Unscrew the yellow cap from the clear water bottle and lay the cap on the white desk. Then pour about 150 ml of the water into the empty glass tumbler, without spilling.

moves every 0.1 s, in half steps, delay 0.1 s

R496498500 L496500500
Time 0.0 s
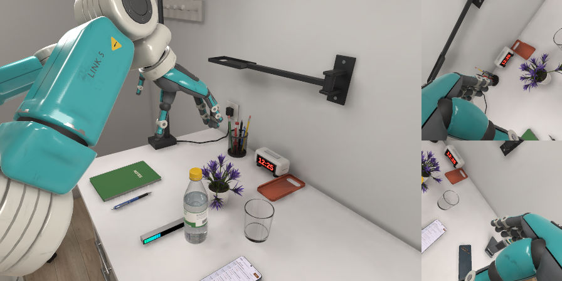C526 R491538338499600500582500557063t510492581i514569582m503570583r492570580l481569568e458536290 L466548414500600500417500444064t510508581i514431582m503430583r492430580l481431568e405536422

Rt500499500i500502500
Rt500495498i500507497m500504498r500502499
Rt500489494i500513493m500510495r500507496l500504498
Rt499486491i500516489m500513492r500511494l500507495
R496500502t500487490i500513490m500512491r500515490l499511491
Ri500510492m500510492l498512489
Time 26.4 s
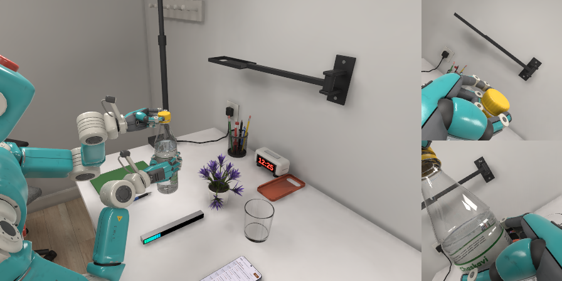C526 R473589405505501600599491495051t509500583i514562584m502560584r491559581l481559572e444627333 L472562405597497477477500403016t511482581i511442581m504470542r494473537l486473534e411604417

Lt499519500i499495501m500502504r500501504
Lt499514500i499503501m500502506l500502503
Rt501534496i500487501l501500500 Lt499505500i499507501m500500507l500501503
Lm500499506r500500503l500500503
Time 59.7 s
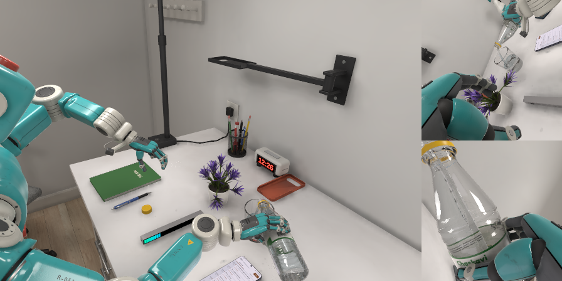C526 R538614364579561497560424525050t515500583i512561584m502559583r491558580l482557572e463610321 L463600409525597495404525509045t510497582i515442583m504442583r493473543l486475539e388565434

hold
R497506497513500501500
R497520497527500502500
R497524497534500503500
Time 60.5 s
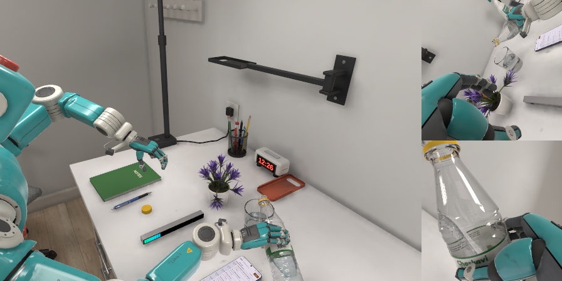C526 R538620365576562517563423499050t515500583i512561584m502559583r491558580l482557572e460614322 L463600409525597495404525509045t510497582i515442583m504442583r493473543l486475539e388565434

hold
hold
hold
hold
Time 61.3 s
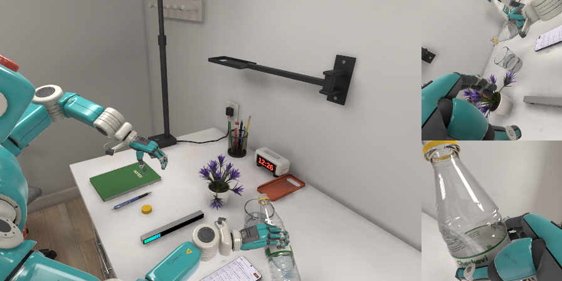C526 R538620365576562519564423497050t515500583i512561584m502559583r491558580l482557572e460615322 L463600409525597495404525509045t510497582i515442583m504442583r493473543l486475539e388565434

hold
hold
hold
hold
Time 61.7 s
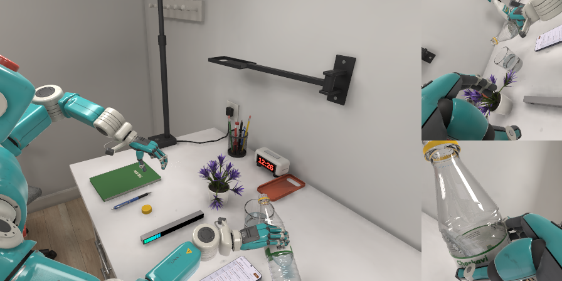C526 R538620365576562519564423497050t515500583i512561584m502559583r491558580l482557572e460615322 L463600409525597495404525509045t510497582i515442583m504442583r493473543l486475539e388565434

hold
hold
hold
hold
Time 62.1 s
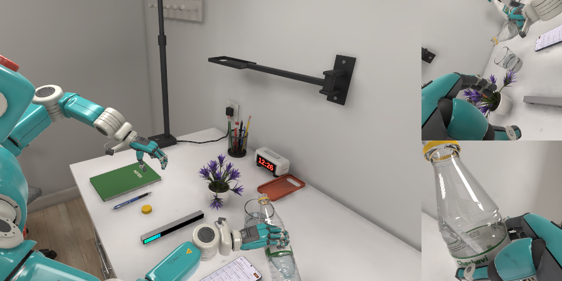C526 R538620365576562519564423497050t515500583i512561584m502559583r491558580l482557572e460615322 L463600409525597495404525509045t510497582i515442583m504442583r493473543l486475539e388565434

hold
hold
hold
hold
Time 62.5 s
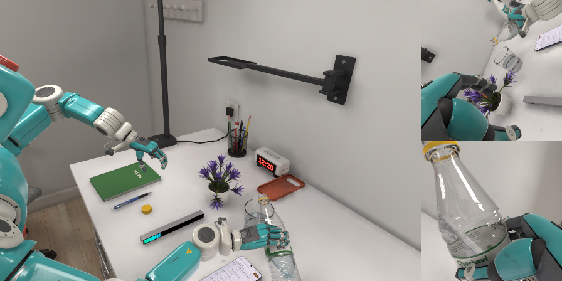C526 R538620365576562519564423497050t515500583i512561584m502559583r491558580l482557572e460615322 L463600409525597495404525509045t510497582i515442583m504442583r493473543l486475539e388565434

hold
hold
hold
R497500497488500496500e507490501
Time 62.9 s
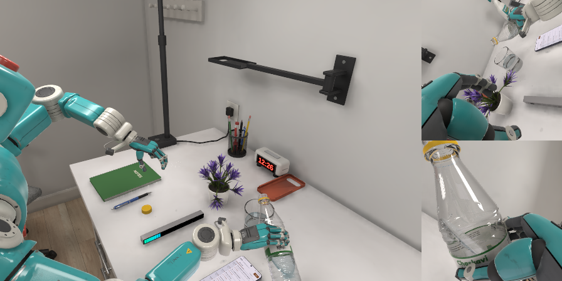C526 R538620365576562519564423497050t515500583i512561584m502559583r491558580l482557572e460615322 L463600409525597495404525509045t510497582i515442583m504442583r493473543l486475539e388565434

R496502495477500496500
R498496494471500497500
R497486497471500497500
R496478500472500496500
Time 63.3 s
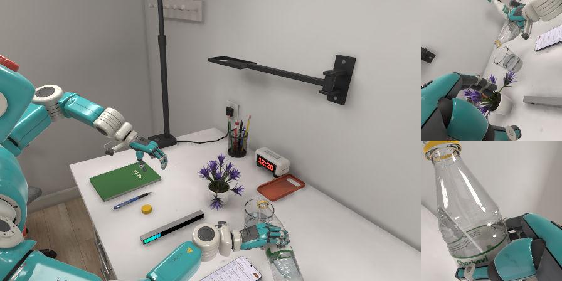C526 R538619364578563507562422511050t515500583i512561584m502559583r491558580l482557572e462612321 L463600409525597495404525509045t510497582i515442583m504442583r493473543l486475539e388565434

R494478500474500495500
R496480500479500496500
R496482500484500498500
R496486500489500500500
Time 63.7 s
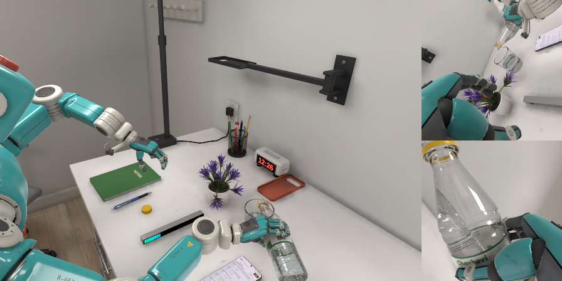C526 R538616364579561498560423523050t515500583i512561584m502559583r491558580l482557572e463611321 L463600409525597495404525509045t510497582i515442583m504442583r493473543l486475539e388565434

R496490500493500499500
hold
hold
R496494500
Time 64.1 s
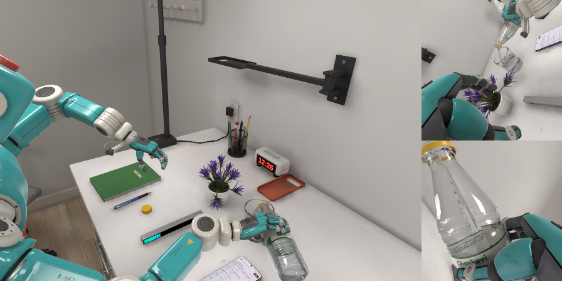C526 R538615364579561495560424526050t515500583i512561584m502559583r491558580l482557572e463610321 L463600409525597495404525509045t510497582i515442583m504442583r493473543l486475539e388565434

hold
R497496499498500501500
R497498499500500500500
R497508497513500501500
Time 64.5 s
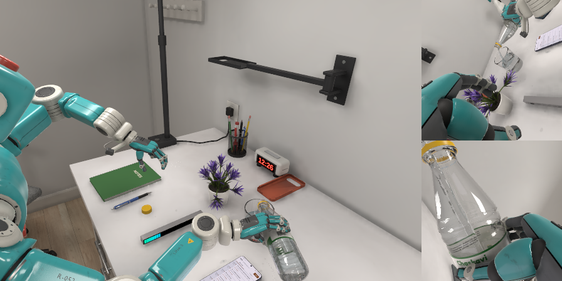C526 R538615364579561495560424526050t515500583i512561584m502559583r491558580l482557572e463610321 L463600409525597495404525509045t510497582i515442583m504442583r493473543l486475539e388565434

R496520495528500504500
R495522498534500503500
R496516500536498503500
R496506502532498504500
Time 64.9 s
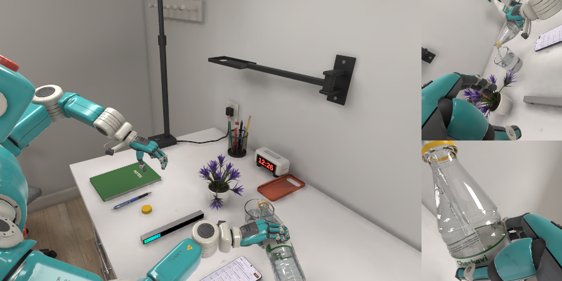C526 R538619365578562507561422511050t515500583i512561584m502559583r491558580l482557572e462612321 L463600409525597495404525509045t510497582i515442583m504442583r493473543l486475539e388565434

R496496502528500504500
hold
hold
R496496500
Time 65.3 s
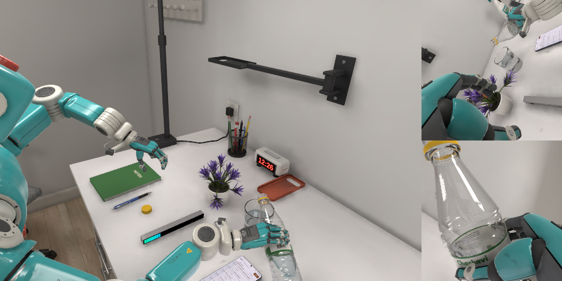C526 R538619365576562518563422499050t515500583i512561584m502559583r491558580l482557572e461614322 L463600409525597495404525509045t510497582i515442583m504442583r493473543l486475539e388565434

hold
hold
hold
hold
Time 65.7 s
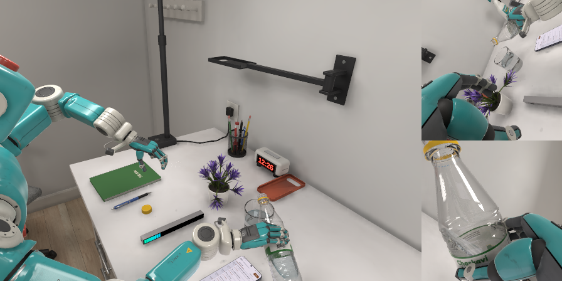C526 R538619365576562517563422499050t515500583i512561584m502559583r491558580l482557572e461614322 L463600409525597495404525509045t510497582i515442583m504442583r493473543l486475539e388565434

hold
hold
hold
hold
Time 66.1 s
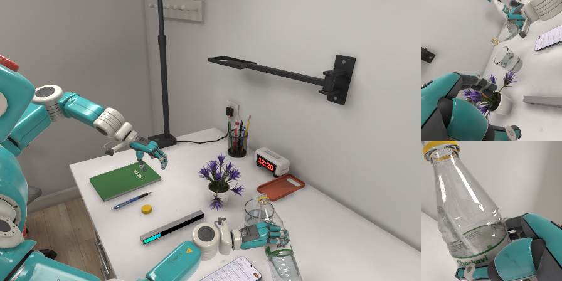C526 R538619365577562517563422499050t515500583i512561584m502559583r491558580l482557572e461614322 L463600409525597495404525509045t510497582i515442583m504442583r493473543l486475539e388565434

hold
hold
hold
hold
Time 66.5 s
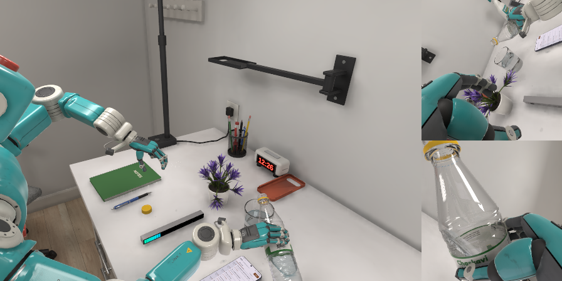C526 R538619365576562517563422499050t515500583i512561584m502559583r491558580l482557572e461614322 L463600409525597495404525509045t510497582i515442583m504442583r493473543l486475539e388565434

hold
hold
hold
hold
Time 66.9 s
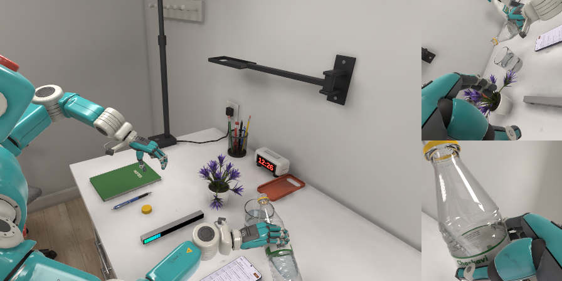C526 R538619365577562517563422499050t515500583i512561584m502559583r491558580l482557572e461614322 L463600409525597495404525509045t510497582i515442583m504442583r493473543l486475539e388565434

hold
hold
hold
hold
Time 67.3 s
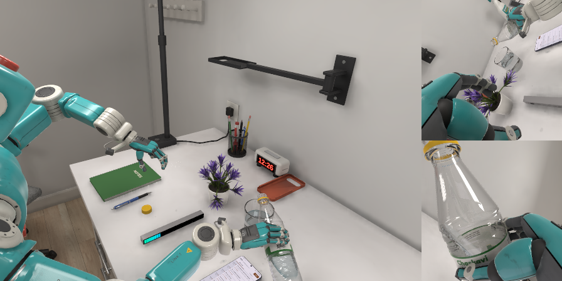C526 R538619365576562517563422499050t515500583i512561584m502559583r491558580l482557572e461614322 L463600409525597495404525509045t510497582i515442583m504442583r493473543l486475539e388565434

hold
hold
hold
hold
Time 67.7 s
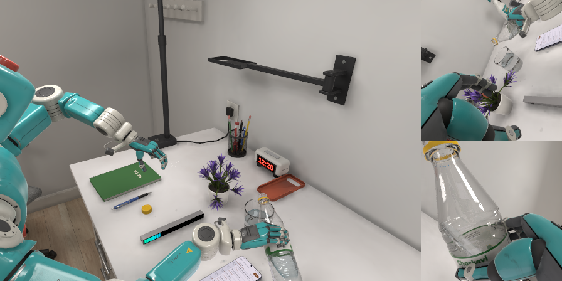C526 R538619365576562517563422499050t515500583i512561584m502559583r491558580l482557572e461614322 L463600409525597495404525509045t510497582i515442583m504442583r493473543l486475539e388565434

hold
hold
hold
hold
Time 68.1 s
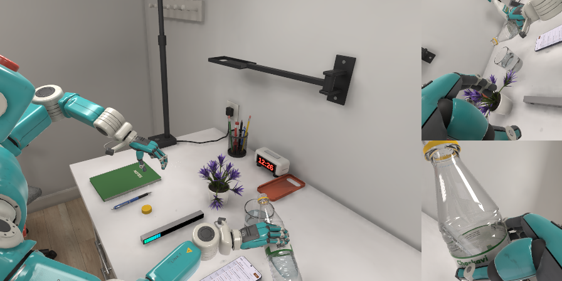C526 R538619365576562517563422499050t515500583i512561584m502559583r491558580l482557572e461614322 L463600409525597495404525509045t510497582i515442583m504442583r493473543l486475539e388565434

hold
hold
hold
hold
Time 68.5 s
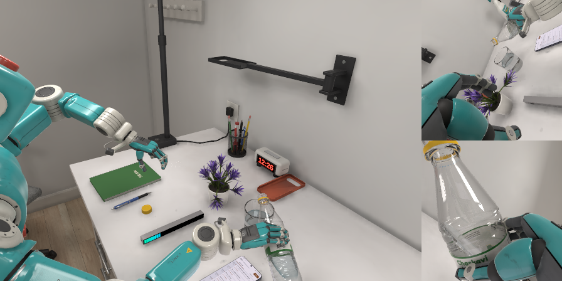C526 R538619365576562517563422499050t515500583i512561584m502559583r491558580l482557572e461614322 L463600409525597495404525509045t510497582i515442583m504442583r493473543l486475539e388565434

hold
hold
hold
hold
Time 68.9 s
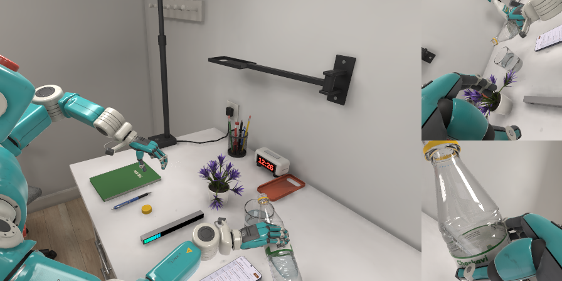C526 R538619365576562517563422499050t515500583i512561584m502559583r491558580l482557572e461614322 L463600409525597495404525509045t510497582i515442583m504442583r493473543l486475539e388565434

hold
R496492500506500500500
R496486500513500501500
R495480498520500502500
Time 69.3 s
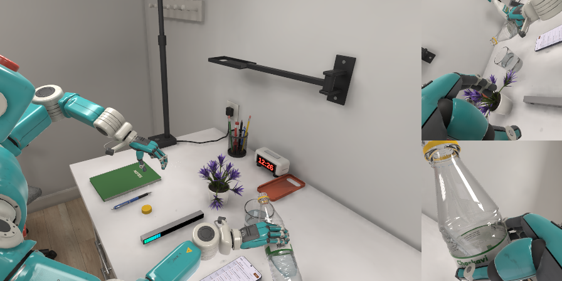C526 R538618366576561520563423495050t515500583i512561584m502559583r491558580l482557572e461614322 L463600409525597495404525509045t510497582i515442583m504442583r493473543l486475539e388565434

R497476497525500503500
R496472500531498502500
R492470501536498505500
R484472504537496506500
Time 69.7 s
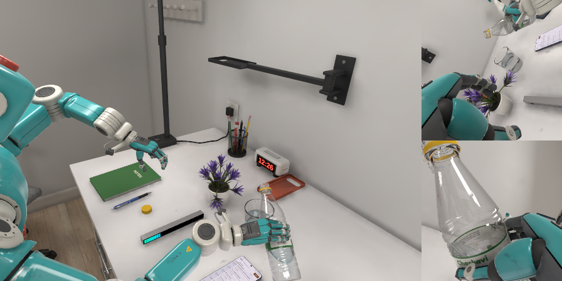C526 R538613366574557535566428479050t515500583i512561584m502559583r491558580l482557572e460614321 L463600409525597495404525509045t510497582i515442583m504442583r493473543l486475539e388565434

R475474508535492507500e499502492
R462480513532486511500
R453484517531480511500
R444490521527478513500
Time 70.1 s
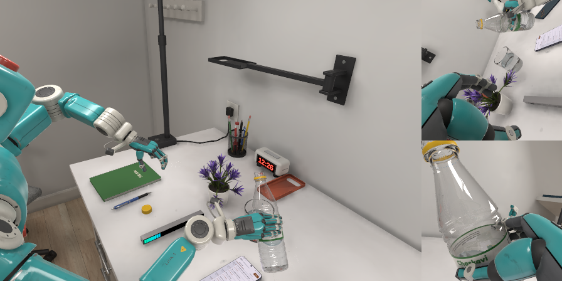C526 R532609369567552552572438469050t515501583i512561584m502559583r491558580l482557572e459615319 L463600409525597495404525509045t510497582i515442583m504442583r493473543l486475539e388565434

R438494523525476514500
R437496526525474514500
R437496526524474512500
R437496526524474512500
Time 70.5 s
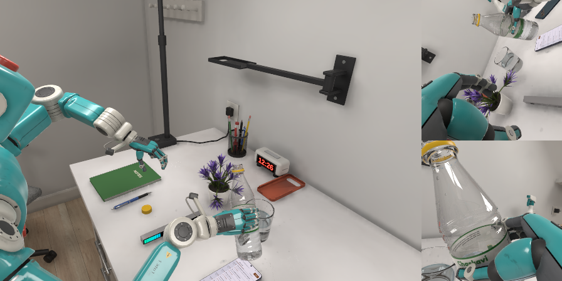C526 R519608375551546573583452472050t515501583i512561584m502559583r491558580l482557572e456619314 L463600409525597495404525509045t510497582i515442583m504442583r493473543l486475539e388565434

R437496526525474514500e488508486
R437496526525474514500
R437496526524474512500t500538491r501495500l499499500
R437498526524474512500
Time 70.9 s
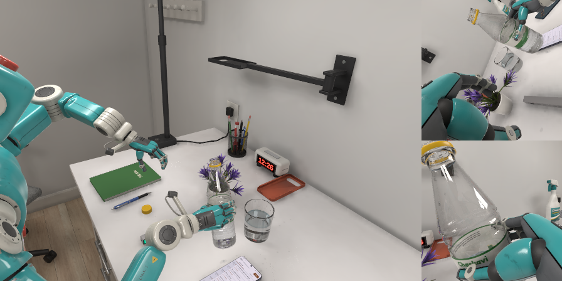C526 R504607382529533590592466483050t514501583i512561584m502560583r491559580l482557572e451622310 L463600409525597495404525509045t510497582i515442583m504442583r493473543l486475539e388565434

R438500528525474514500
R446512526522476512500t501538492l500501500
R459526526519480510500
R476540521513486505500
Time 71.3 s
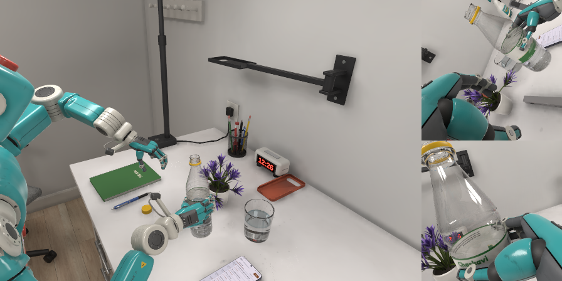C526 R492610388510519598597476494050t514501583i512561584m502560583r492559580l482557572e446626311 L463600409525597495404525509045t510497582i515442583m504442583r493473543l486475539e388565434

R491544515
R500536506503498501500
R502524504
R500510500t502539492r500495500l500499500
